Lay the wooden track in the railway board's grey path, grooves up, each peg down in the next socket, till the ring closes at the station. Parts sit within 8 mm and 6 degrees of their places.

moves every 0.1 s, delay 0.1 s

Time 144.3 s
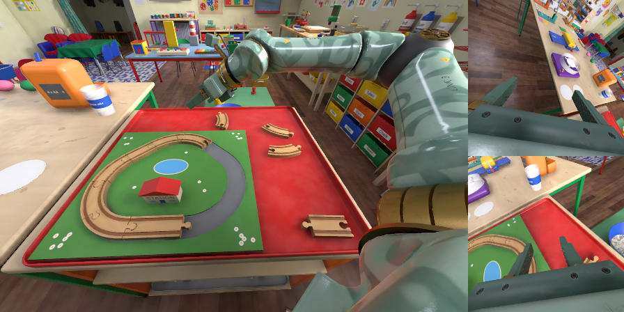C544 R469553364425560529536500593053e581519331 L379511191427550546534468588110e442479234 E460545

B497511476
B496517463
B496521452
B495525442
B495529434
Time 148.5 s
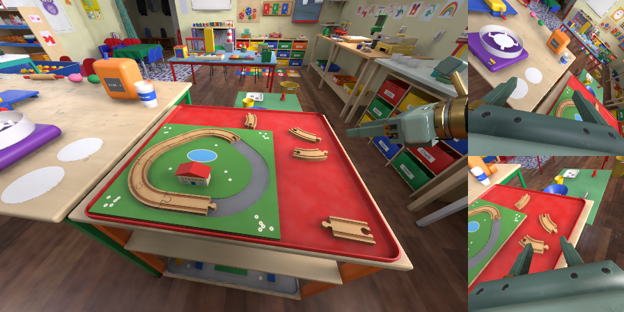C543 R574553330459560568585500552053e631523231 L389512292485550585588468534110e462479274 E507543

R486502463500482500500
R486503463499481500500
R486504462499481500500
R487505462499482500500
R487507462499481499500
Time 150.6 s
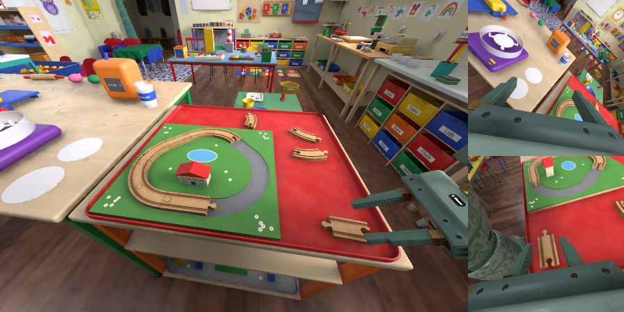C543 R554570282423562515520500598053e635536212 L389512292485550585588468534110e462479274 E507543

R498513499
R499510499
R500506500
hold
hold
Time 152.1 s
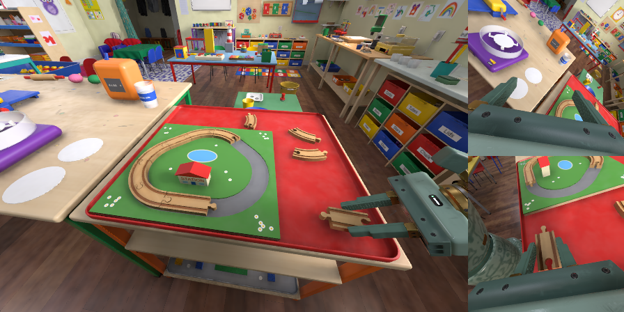C543 R551570286424563519524500597039e634534216 L389512292485550585589468534110e462479274 E507543

R469481539501513501500
R466486541501514501500
R465490542501514500500e479472547
R466493543501515500500e473469546
R466497543501515501500e468471544
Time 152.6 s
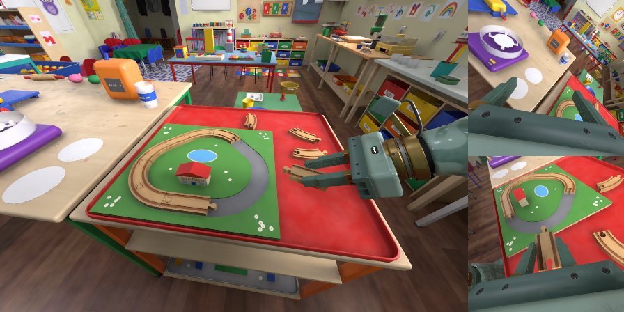C543 R534561306431563535545500589039e627521240 L389512292485550585588468534110e462479274 E507543

R466500542501515501500e464476543
R467502542501515500500e461483542
R467504543500514500500e459492540 Le500499499
R468507542500514501500e459501538
R471512538501514501500e462509534
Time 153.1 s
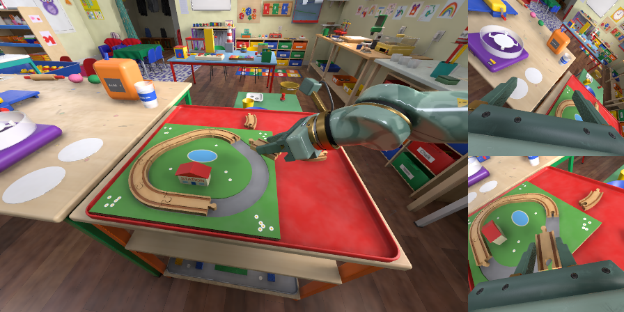C543 R516562330443563552567500574039e607510264 L389512292485550585588468534110e463479274 E507543

R474513533501512500500
R481514525501509500500
R489511516501506500500
R496506507
R499502501
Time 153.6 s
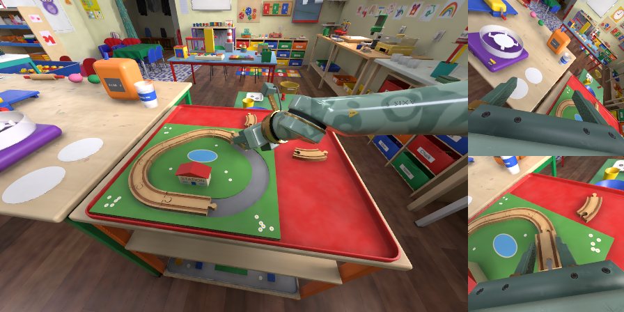C543 R504568346453563562580500560039e591514278 L389512292485550585588468534110e463479274 E507543

hold
hold
hold
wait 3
R502501500
R503503501500501501500
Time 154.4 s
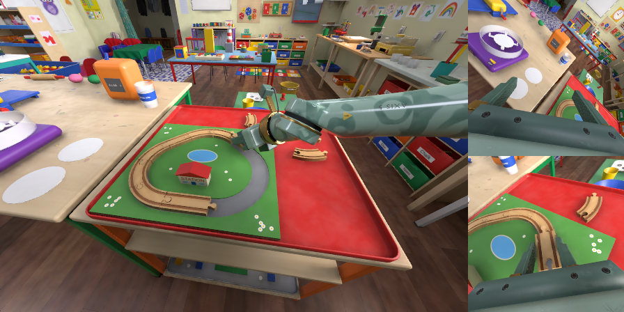C543 R504569346454562563580500560039e591515278 L389512292485550585588468534110e463479274 E507543

R502504501
R501504500
R500503499
R500503499
R500504499
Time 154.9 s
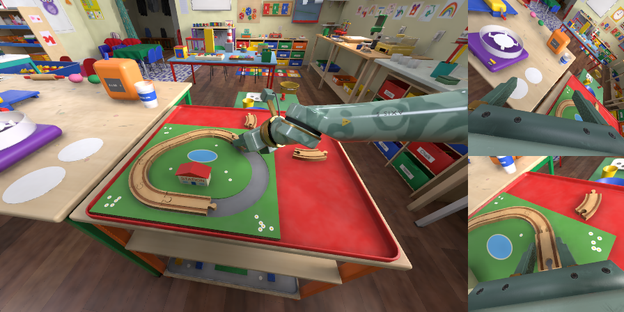C543 R505572347454562563581500559039e591517279 L389512292485550585588468534110e463479274 E507543

R500506499
R500506499
R500505500
hold
hold
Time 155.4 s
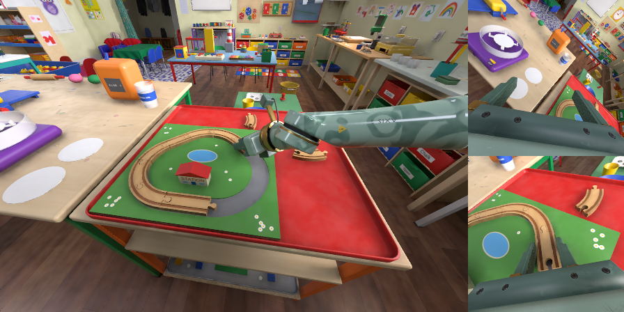C543 R505575347454562563581500559039e592520279 L389512292485550585588468534110e463479274 E507543

R500500499500500500514
hold
hold
hold
R500498500
R500492501500501500500
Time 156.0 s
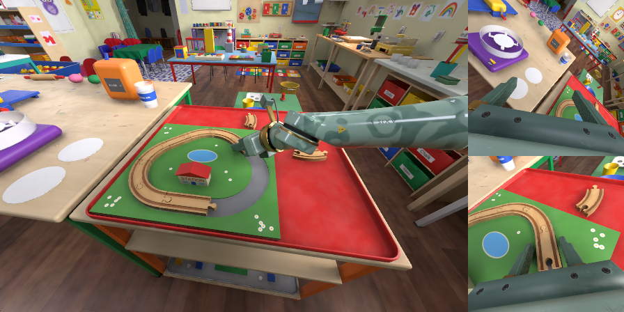C543 R505575347454562563581500559053e592520279 L389512292485550585588468534110e463479274 E507543

R501485504500503500500e494486499
R503480512500507500500e491485500
R505480520500511499503e487487502
R507484524499515499500e483490504
R508489526499517500500e480494506
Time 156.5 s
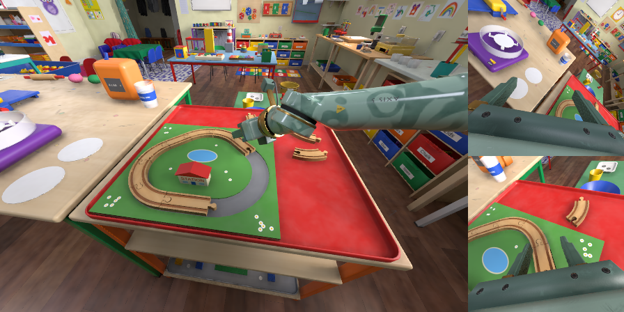C543 R507566353463563568588500548056e588514279 L389512292485550585588468534110e463479274 E507543

R508492527500517500500e479495506
R509496527500517500500
R509498528500517500500
R509499527500517499500
R508501526500517499500
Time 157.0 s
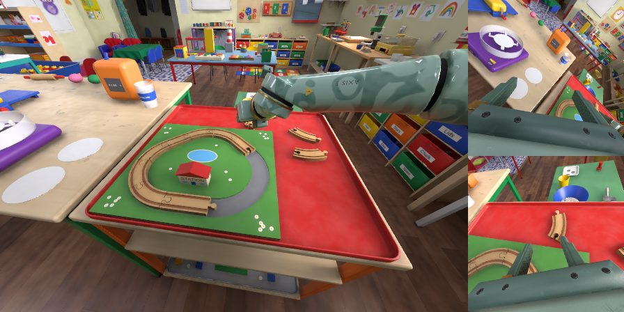C543 R512564368486564576598501518056e576513283 L389512292485550585588468534110e463479274 E507543

R508503526500517500500
R508506523499516500500
R507507519500513500500
R505506514500510500500
R504506509500507500500
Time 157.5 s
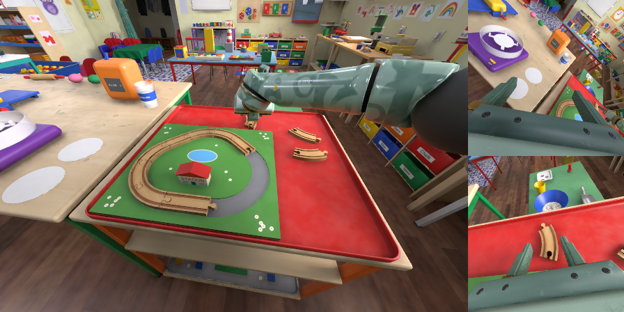C543 R516567381507564576600501490056e562517287 L389512292485550585588468534110e463479274 E507543

hold
R500500501
R500499500
hold
R500500500
R502504506
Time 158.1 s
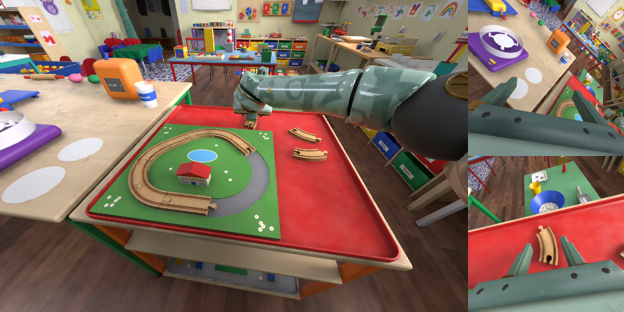C543 R517568383510565576599500486056e558520288 L389512292485550585588468534110e463479274 E507543

R502509512500500499500
R502513512
R501515507
R501513503
R500510500
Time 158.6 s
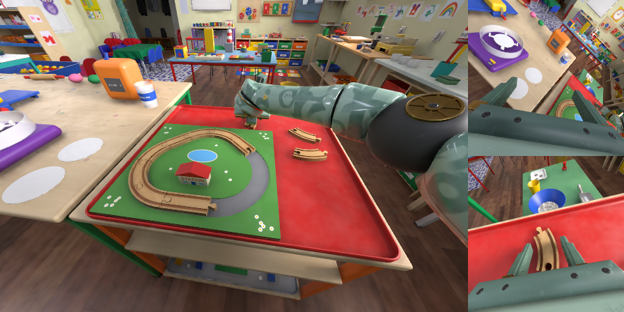C543 R517574388511565576599500486056e554526289 L389512292485550585588468534110e463479274 E507543

R500505499
hold
hold
R500499499500500500460
R500499500500500500460
R500499500500500500460
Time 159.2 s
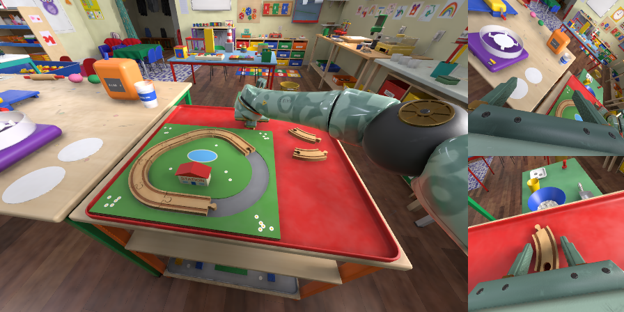C543 R517576388511564576599500486051e554528289 L389512292485550585588468534110e463479274 E507543

R500499499500500500490
R500498499500500500490
R500491498501500500490
R499483495501499500500
R499475487500498500500
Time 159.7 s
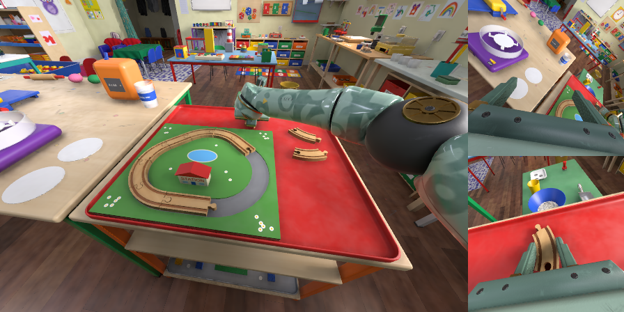C543 R517574388511564576599500486039e554527289 L389512292485550585588468534110e463479274 E507543

R499471478500496500500
R499473467500493500500e531464489
R499478458499492500500
R500485454499491500500
R499490451499490500500
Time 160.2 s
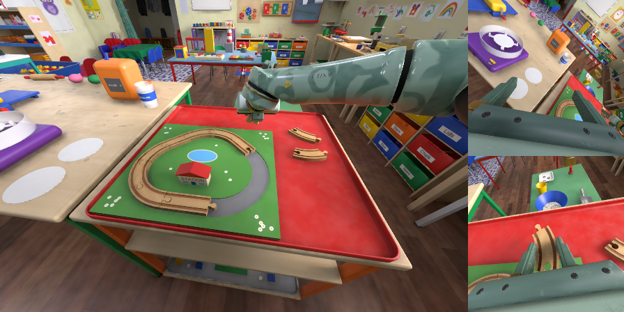C543 R517562372503564577600499497039e567511285 L389512292485550585589468534110e463479274 E507543

R499496450499491500500
R499500450500491500500
R499504450500490501500
R499508452499491501500e522492487
R499512457499492500500e516497491
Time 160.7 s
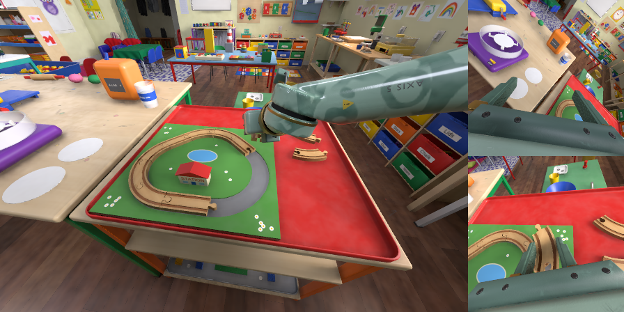C543 R516562345488564576599500515039e584503276 L389512292485550585589468534110e462479274 E507543

R499514464500493499500e513502495
R500515475500495500500e508504498
R499512484499497500500
R499506492
R500502497
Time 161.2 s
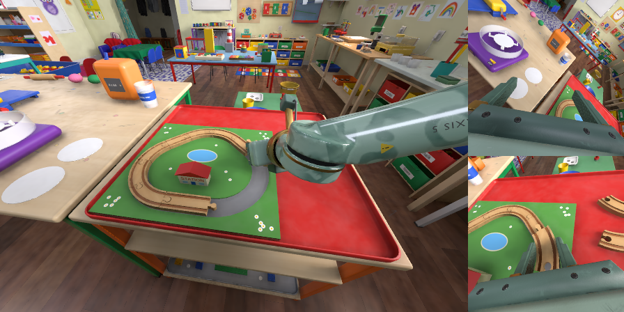C543 R516568330482564574597500524039e590503273 L389512292485550585588468534110e463479274 E507543

hold
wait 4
R500502499
R500505498500500499500
R500507498
R500507499
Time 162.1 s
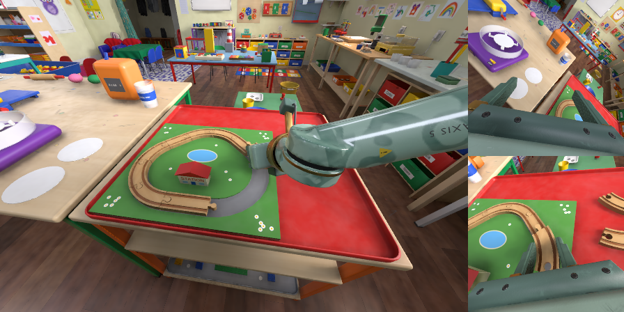C543 R516570330482565574597499524039e589504274 L389512292485550585588468534110e463479274 E507543

R500506499
R500506499
R499507499
R499506499
R500503499
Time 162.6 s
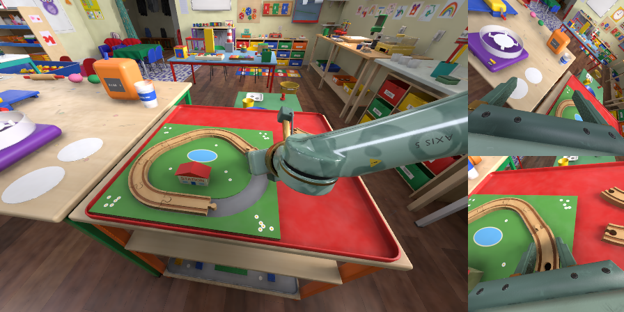C543 R516574330482565574597499524039e589506276 L389512292485550585588468534110e463479274 E507543

hold
hold
R500500500500500500514
hold
hold
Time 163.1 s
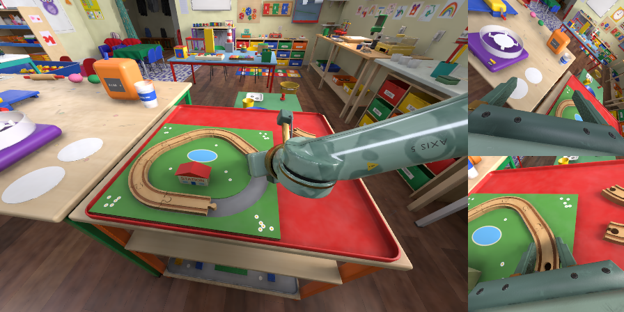C543 R516575330482565574597499524051e589507276 L389512292485550585588468534110e463479274 E507543

hold
hold
hold
Re503505501
Re507519504
Re512529505
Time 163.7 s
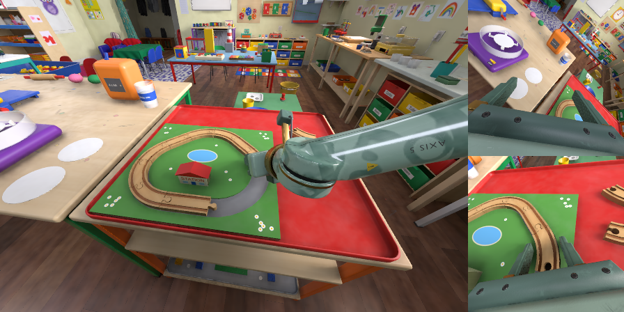C543 R515575330482565574597499524053e589508276 L389512292485550585588468534110e463479274 E507543

R501500500e514533504
Re510535504
R501500500e508532503
Re505520501
hold
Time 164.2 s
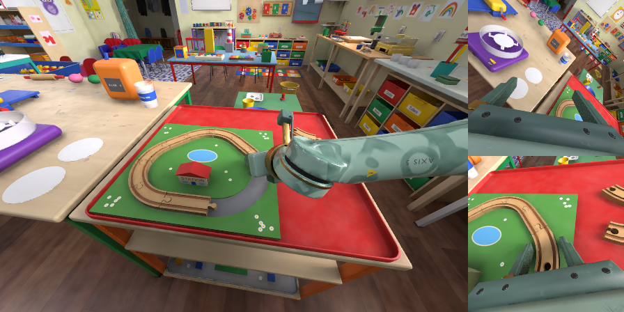C543 R516575330482565574597500524053e595525278 L389512292485550585588468534110e463479274 E507543

hold
hold
R502493500500503499500
R504487501500506499500
R507484502500511500500
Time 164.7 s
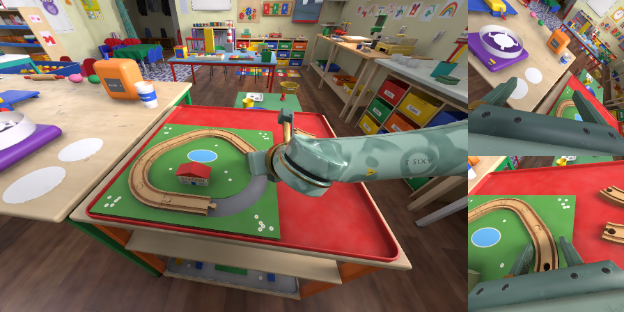C543 R516573330484565575598499521053e595526278 L389512292485550585588468534110e463479274 E507543

R510485503500515500503e488479502
R512488504500517500500e483471501
R513491504500518500500e480466499
R514492504501519500500e478467498
R513493503501519500500e476471498
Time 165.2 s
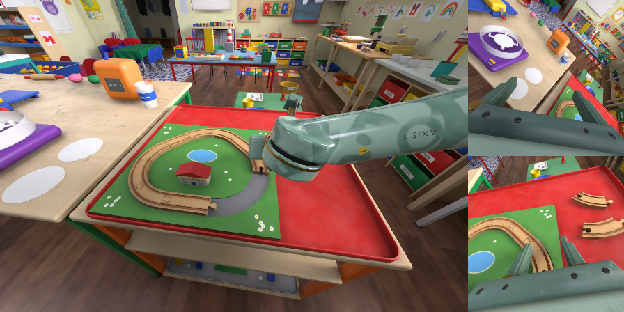C543 R522567332507564576600499492056e588513279 L389512292485550585588468534110e463479274 E507543

R514495504500519500500e480479499
R514496503500519499500e481488501
R513497503500519499500e483496504
R513497502500518500500e483497503
R513497502500518500500
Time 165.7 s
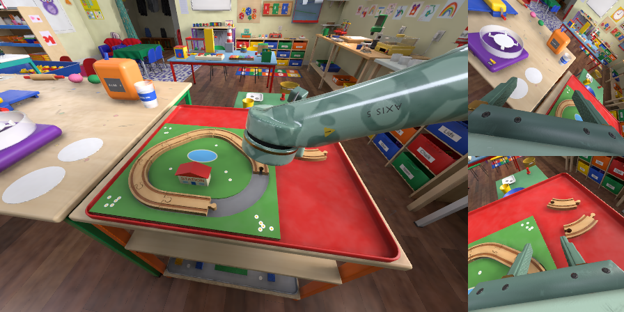C543 R530565334533564569590499457056e578504279 L389512292485550585588468534110e463479274 E507543

R513497502501519500500
R513499502501519500500
R513500501500519499500
R512499501500519499500
R512499501500518500500
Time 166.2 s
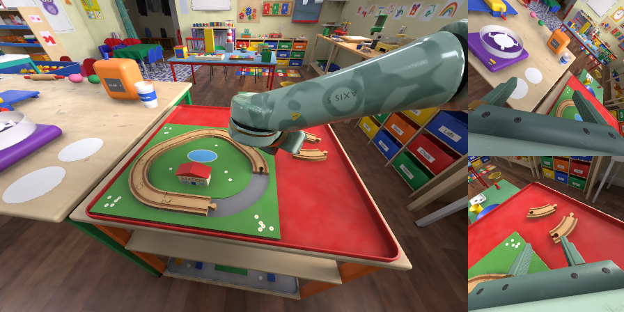C543 R537564335556563554570499428056e569503280 L389512292485550585588468534110e463479274 E507543

R513500501500518500500
R512501501500519499500
R512501501500519499500
R511501500500518500500
R511501500501518500500
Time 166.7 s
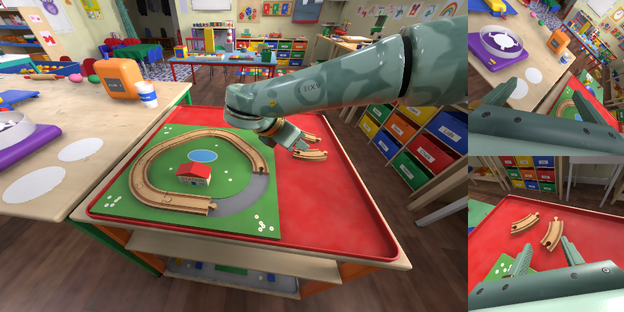C543 R544565336571563531541499409056e562505282 L389512292485550585588468534110e463479274 E507543

R511502501501519499500
R511503500500519499500
R511503500500518500500
R510503500500517500500
R508504500500515499500
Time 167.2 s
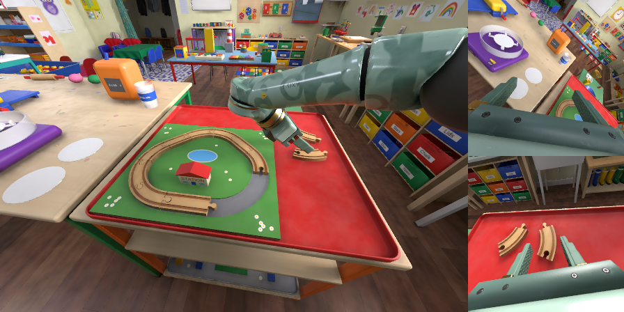C543 R550566337578562505506500400056e555509284 L389512292485550585588468534110e463479274 E507543

R506504500500511499500
R504503499500507500500
R502501499
R501500499501501500500
hold
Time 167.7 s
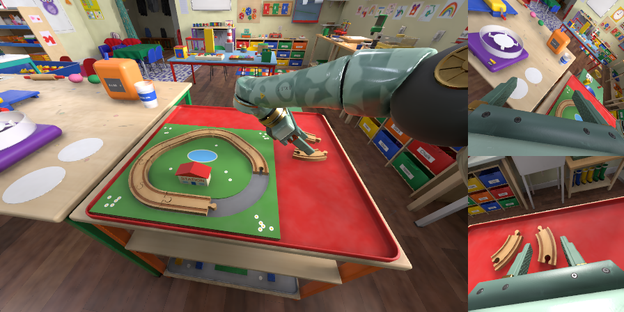C543 R552568337578562492491499400056e551513286 L389512292485550585588468534110e463479274 E507543

R500499500500500500500
hold
hold
R508503499
R515508498
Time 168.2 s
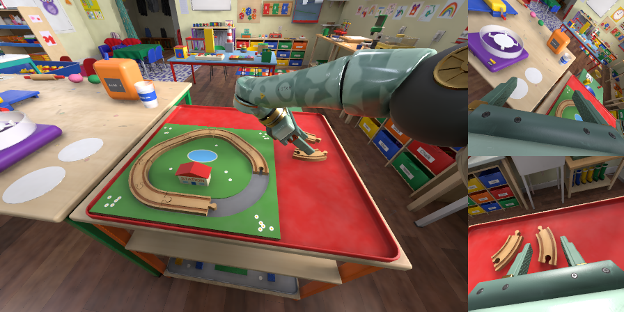C543 R553568337578562492491500400056e551513286 L389512292485550585588468534110e463479274 E507543

R514513498
R508514499500499499500
R504513499
R501510499
R500506499
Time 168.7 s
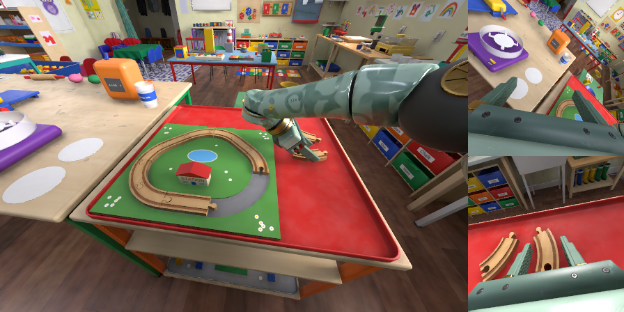C543 R558575336579561493491500400056e557516287 L389512292485550585588468534110e463479274 E507543

hold
hold
R500499500500500500460
R500499500500500500460
R500499499500500500460
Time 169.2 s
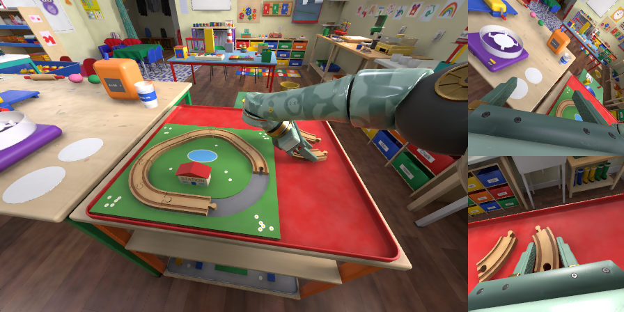C543 R558576337579561493491499400039e556517287 L389512292485550585588468534110e463479274 E507543

R500499499500500500490
R499498499500500500490
R498491499500499500490
R497482498501498500500
R491475493501493500500
R485472489500488500500
